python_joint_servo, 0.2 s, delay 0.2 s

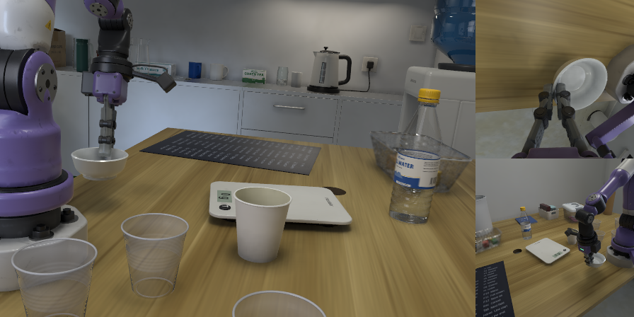R joints -48 13 117 5 65 77, 163 161 85, -15 -22 -96, -54 -80 27, 4. Camera -97 -540 264, 58 78 -24, 81 -58 7
arm.servo_j([-0.829, 0.227, 2.040, 0.083, 1.140, 1.352])
arm.gripper.move(0.004)

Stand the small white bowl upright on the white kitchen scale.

arm.servo_j([-0.633, 0.318, 1.903, 0.299, 1.128, 0.792])
arm.gripper.move(0.000)
